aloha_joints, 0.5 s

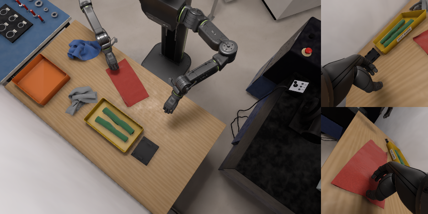R joints 108 48 -128 114 -94 25 -172, 486 -118 857, 2 3 -100, 55 84 3, 33, tips 12 17 104, 18 62 106, 3 62 105, -11 62 102, -23 64 92. L joints 121 67 -122 97 85 -51 27, 571 360 971, 0 0 -100, -100 9 0, 27, tips 13 -20 104, 17 -59 106, 3 -59 105, -11 -59 102, -23 -61 92. Torso joints 650. Base. Camera 877 506 2095, -24 -16 -96, -55 84 0
[2.104, 1.175, -2.133, 1.698, 1.476, -0.887, 0.479, 0.33, 0.013, -0.020, 0.104, 0.017, -0.059, 0.106, 0.003, -0.059, 0.105, -0.011, -0.059, 0.102, -0.023, -0.061, 0.092, 1.882, 0.845, -2.227, 1.982, -1.645, 0.432, -2.995, 0.41, 0.012, 0.017, 0.104, 0.018, 0.062, 0.106, 0.003, 0.062, 0.105, -0.011, 0.062, 0.102, -0.023, 0.064, 0.092, 0.650, 0.000, 0.000, 0.000]

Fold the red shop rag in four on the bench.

[2.104, 1.175, -2.133, 1.698, 1.476, -0.887, 0.479, 0.34, 0.013, -0.019, 0.104, 0.017, -0.059, 0.106, 0.003, -0.059, 0.105, -0.011, -0.059, 0.102, -0.023, -0.061, 0.092, 1.847, 0.836, -2.229, 1.970, -1.691, 0.414, -2.969, 0.41, 0.012, 0.017, 0.105, 0.018, 0.062, 0.106, 0.003, 0.063, 0.106, -0.011, 0.062, 0.102, -0.024, 0.063, 0.092, 0.650, 0.000, 0.000, 0.000]
